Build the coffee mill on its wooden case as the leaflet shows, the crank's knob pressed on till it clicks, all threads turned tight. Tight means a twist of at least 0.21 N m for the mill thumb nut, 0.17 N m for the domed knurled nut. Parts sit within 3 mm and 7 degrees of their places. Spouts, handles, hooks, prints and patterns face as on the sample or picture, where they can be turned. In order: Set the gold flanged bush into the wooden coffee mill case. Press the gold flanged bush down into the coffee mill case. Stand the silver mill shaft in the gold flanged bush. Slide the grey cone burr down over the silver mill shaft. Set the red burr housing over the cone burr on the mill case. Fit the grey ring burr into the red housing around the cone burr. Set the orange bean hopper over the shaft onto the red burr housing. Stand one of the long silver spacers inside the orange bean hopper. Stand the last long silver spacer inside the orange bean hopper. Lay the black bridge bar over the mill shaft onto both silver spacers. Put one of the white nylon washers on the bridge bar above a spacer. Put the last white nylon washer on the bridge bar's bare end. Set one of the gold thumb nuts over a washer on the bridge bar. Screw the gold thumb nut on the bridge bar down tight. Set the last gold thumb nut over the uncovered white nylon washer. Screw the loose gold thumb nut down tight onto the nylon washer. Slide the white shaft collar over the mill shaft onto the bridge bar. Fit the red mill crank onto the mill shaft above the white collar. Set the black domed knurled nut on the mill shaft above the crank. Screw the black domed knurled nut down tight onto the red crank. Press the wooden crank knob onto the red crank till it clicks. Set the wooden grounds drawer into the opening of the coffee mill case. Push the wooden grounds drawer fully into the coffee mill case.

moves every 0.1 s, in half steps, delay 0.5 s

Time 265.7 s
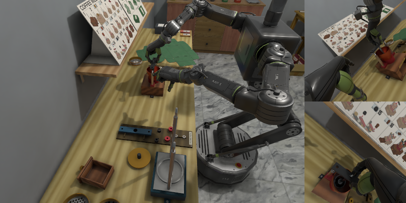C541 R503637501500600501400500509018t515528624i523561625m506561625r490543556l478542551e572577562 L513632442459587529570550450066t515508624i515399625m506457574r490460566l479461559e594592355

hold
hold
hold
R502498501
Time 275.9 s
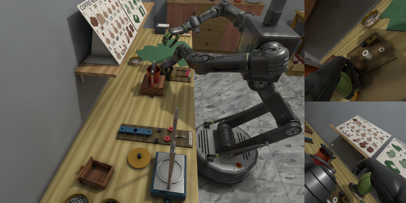C541 R527633549454587482419450469031t515524624i523570625m506570625r490540566l479539560e629592612 L523683534497599489600503503003t518466606i519442608m506457565r490459558l479460553e567621466

L509422431e463468433
L509422431e469464435
L510422431e470446436
L510422431e475440440
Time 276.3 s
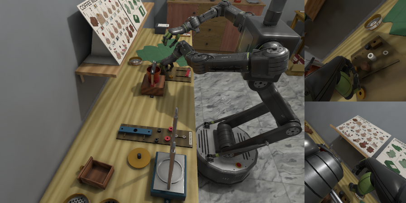C541 R528633549454587482419450469031t515524624i523570625m506570625r490540566l479539560e630592612 L523675532497599489600504502003t518466606i519442608m506456564r490459557l478459552e564618462

L503424429
L493428427e487448438
L472440426e491442433
L452454429i501505497r500499500e496460437
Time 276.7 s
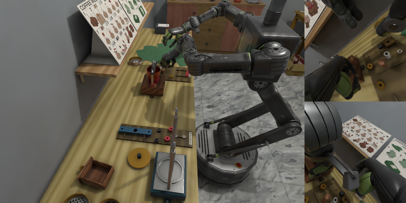C541 R528633549454587482419450469031t515524624i523570625m506570625r490540566l479539560e630592612 L525658518496599490600504503003t518466606i519442608m506456564r490459557l478459552e556611447

L433472435e500480447
L421488443
L416498450500498500500
L426506458
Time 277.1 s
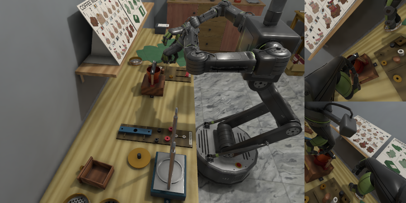C541 R528633549454587482419450469031t515524624i523570625m506570625r490540566l479539560e630592612 L525642503496599490600504502003t518466606i519442608m506456564r490459557l478459552e551599432

L453520472
L480526484
L496518494
hold
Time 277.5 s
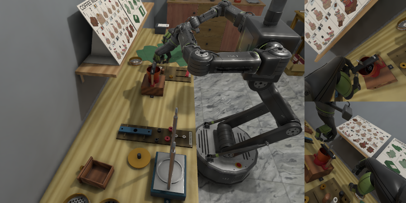C541 R528633549454587482419450469031t515524624i523570625m506570625r490540566l479539560e630592612 L511635489497599490600503503003t518466606i519442608m506456564r490458557l478459552e551593419

hold
hold
L503500497
L505504498
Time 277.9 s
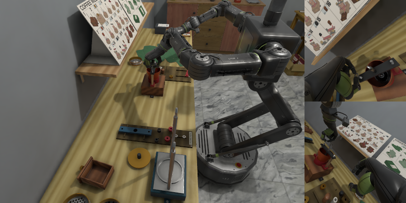C541 R528633549454587482419450469031t515524624i523570625m506570625r490540566l479539560e630592612 L500639483498599490600503503003t518466606i519442608m506456564r490458557l478459552e551596416

L506506496
L503506497
L503506497
L503508499
L501508498
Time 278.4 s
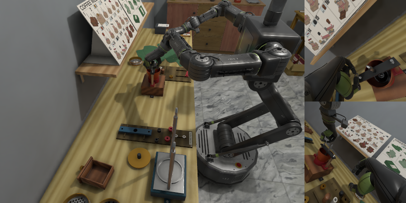C541 R528633549454587482419450469031t515524624i523570625m506570625r490540566l479539560e630592612 L500640483497599490600503503003t518466606i519442608m506456564r490458557l478459552e551596415

L501506498
L503506497
L503508497
L501508498
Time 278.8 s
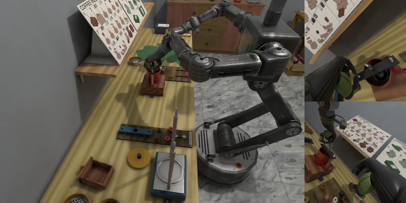C541 R528633549454587482419450469031t515524624i523570625m506570625r490540566l479539560e630592612 L500642483497599489600503503003t518466606i519442608m506456564r490458557l478459552e552597415

L501506498
L503504499
L501498498
hold
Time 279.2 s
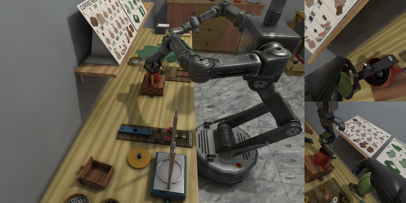C541 R528633549454587482419450469031t515524624i523570625m506570625r490540566l479539560e630592612 L500644483497599489600503503003t518466606i519442608m506456564r490458557l478459552e552598415

L503498499
hold
hold
hold
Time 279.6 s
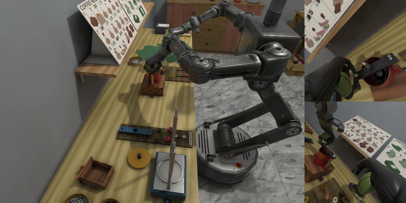C541 R528633549454587482419450469031t515524624i523570625m506570625r490540566l479539560e630592612 L500646483497599490600504503003t518467606i519442608m506456564r490458557l478459552e552599415

hold
Rt500499501i500502501m500499499
Rt500490502i499512502m499489492
Rt500478501i496524501m499476475
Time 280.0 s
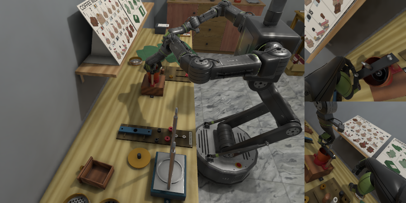C541 R528633549454587482419450469031t515524624i523570625m506570625r490540566l479539560e630592612 L500646483497599490600503503003t518467606i519442608m506456564r490458557l478459552e552599415

Rt500470499i494529498m500477462
Rt500474497i494522496m501489464
Ri496511497m501497477
hold
Rm500499495
hold
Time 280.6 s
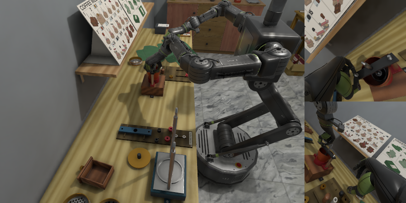C541 R528633549454587482419450469046t515508626i521589627m505550607r490540566l479539560e630592612 L500646483497599490600503503003t518467606i519442608m506456564r490458557l478459552e552599415

Rt500501501i499498501 Lt500498499
R500502500501506498500t500512501i499484499 Lt500499500i500502499
R499510502500512496500t500513502i499487501 Lt500501500i500499500
R496518505496522492500t500513501i500489497 L501484496t500503500i500497500
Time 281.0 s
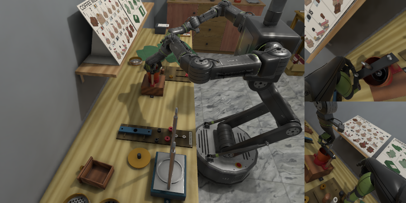C541 R528633549454587482419450469071t515488623i516605624m506543576r490540566l479539560e630592612 L500646483497599490600503503003t518467606i519442608m506456564r490458557l478459552e552599415

R493526508495530492500i501487485 L501464496500502500500t500505501i500495500
R493530508495534490500t500503497i501487483 L503444491501504503500t500505500i499493500m500501503r500500502l500500502
R495530509496534488500t500505493i501491487 L507432481502508505500m500500506r500500504
R493530508496536488500t501511486i501491496 L512442466505514510500t499501499i499497500m500500506r500501503l501502505
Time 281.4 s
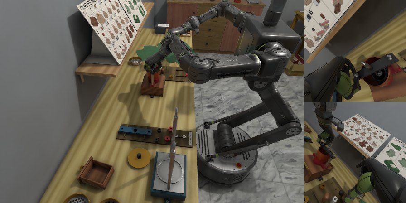C541 R527634550454587483417451472060t515493624i515594625m506543574r490540566l479539560e629592612 L500646483497599490600503503003t518467607i519442608m506456564r490458557l478459552e552599415

R492532510496536488500t501511484i501495499 L519470449509522516500m500500506r500500502l500501503
R492532510496534488500t501510489i501495500 L520486439511526517500r500500502l500500503e532504397
R492532510496534488500t501509495i501496500 L521492437511526517500m500500503r500500502l500500502
R492532510496536488500i500499500 L522492440511526517500r500500502
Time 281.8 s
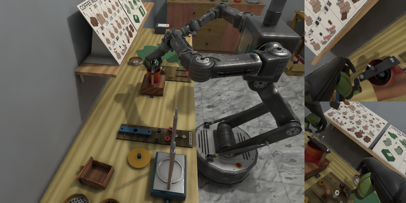C541 R526640552458590490410457493041t515504624i516577609m506543574r490540566l479539560e625594611 L501637482496599490600505501011t518472607i518436608m506456566r490458559l478459553e552596414

R491534512496536488500t500502499i501495499m500500499r500500499l500501499e453506478 L522494440511528517500r500500502l501500501
R492532510496534488500t500501500i500499500m500501500r501500500l500501500 L522492440510528519500l501500501
R491532512496536488500t500503500m500500501r500500501 L523492438510526519500
R491532512496536488500t500501500i500499500m500500501r500500501 L522492440511526517500r500501501
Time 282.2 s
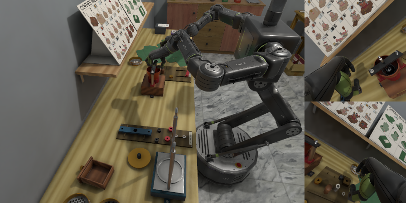C541 R524648555465594497408466519023t517518607i517570607m506543574r490540566l479539560e617597608 L504630471483598498597517485013t517473606i518434608m506456573r490458562l478460557e556595397

R491534512496534488500t501506498i501493498m500500498r500500498l501500499 L522494440511528517500
R491534512494534487500t500501500i499500500m500500499r500500499l501499500 L520496441511526517500r500501501l500500501
R493534512494536487500t500501500i499503501m500500501 L518498447511524517500
R493532514496536488500t500499501r500500501 L514508462508518512500
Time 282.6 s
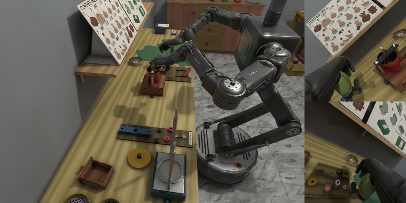C541 R522656558474596502414476544017t517523606i518567607m506544574r490540566l478539559e607599604 L508629458470595510589532467013t517473606i518434608m506456574r490458564l479460559e569598375

R493534514496534488500m500500501e461510466 L510524480504510506500
R491536514496534488500 L505524493
R491534514496532488500 L503510499500502500500
R494538511497524490500
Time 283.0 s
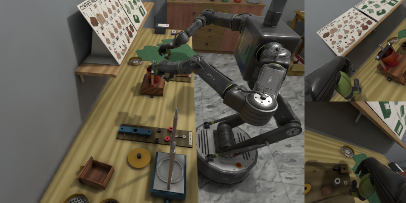C541 R520664560484599504427486567012t517527606i518565607m506543573r490540565l479539559e599602598 L512628446461589524576546454013t517473606i518434608m506456574r490459566l479461559e587599359

R500540506500514496500
R503530503
hold
R502500501500500500500
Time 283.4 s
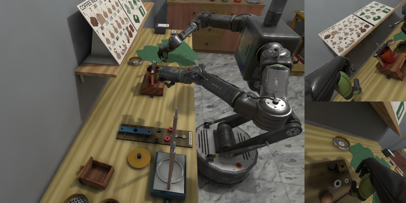C541 R518672563495600504447494584014t517526607i517568608m506543575r490540566l479539560e591605592 L513632442459586529570550450013t517473606i518434608m506456574r490460566l478461560e595600354

hold
hold
hold
L501498503
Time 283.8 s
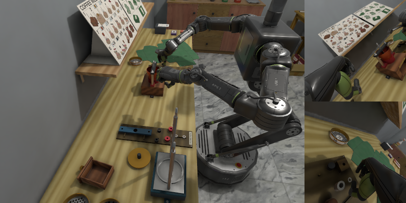C541 R518679564498600503455496589014t517526607i517568608m506543575r490540566l479539560e588610587 L513632441459586529570550449013t517473606i518434608m506456574r490460566l478461560e596600354

R501498503
L503498503
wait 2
R502500501
R504512500
R504526500
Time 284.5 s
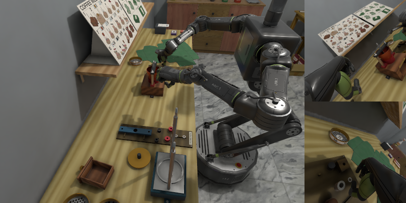C541 R518679565499600503455496589014t517526607i517568608m506543575r490540566l479539560e588610587 L513632442459586529570550449013t517473606i518434608m506456574r490460566l478461560e595600354

R504528500
R503522499
R502514501
R502508501
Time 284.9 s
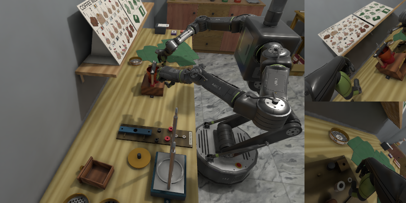C541 R518680565498600503455496589014t517526607i517568608m506543575r490540566l479539560e588610587 L513632442459586529570550449013t517473606i518434608m506456574r490460566l478461560e595600354

R502504501
hold
hold
hold
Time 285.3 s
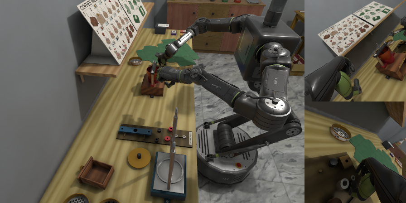C541 R518685564499600503455496589014t517526607i517568608m506543575r490540566l479539560e588613586 L513632442459587529570550449013t517473606i518434608m506456574r490460566l478461560e595600354

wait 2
R502500501
Rt500505500i500495500
R502500501
Ri500495500
Ri500495500
Rt500501500i500495500
Rt500502500i500495500
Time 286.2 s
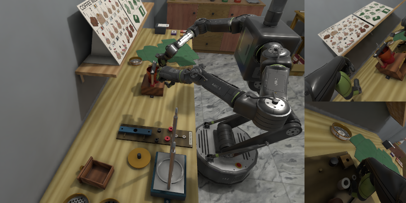C541 R518687564499600503455496589014t517526606i517568608m506543575r490540566l479539560e588614586 L513632442459587529570550449013t517473606i518434608m506456574r490460566l478461560e595600354

R502502501t500503500i500495500
Rt500503500i500495500
R502500501t500499500i500499500
Rt501502498i501497498m500500498r500500499l500501499
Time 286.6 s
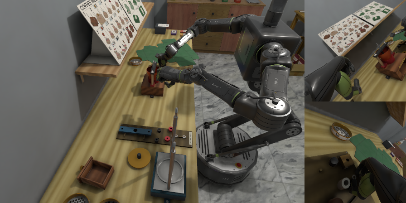C541 R518687564498600503455496589006t517531606i518562608m506543574r490540566l479539560e588614586 L513632442459586529570550449013t517473606i518434608m506456574r490460566l478461560e595600354

Rt501503498i501496498m500500497r500500497l500500497
Rt501504498m500500497
Rm500500497r500500497l500500497
Rm500500497r500500497
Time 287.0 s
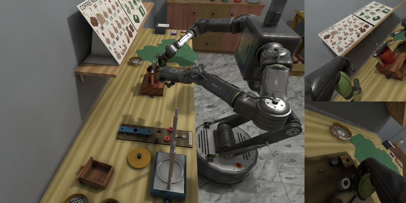C541 R518687565498600503455496589003t517533607i518558609m506543574r490540566l479539560e588614586 L513632442459586529570550449013t517473606i518434608m506456574r490460566l478461560e595600354

Rm500500497r500500497l501501498
R502498501
R502492501t500503498m500500497r500501498l500501498
R502484501
R500476500
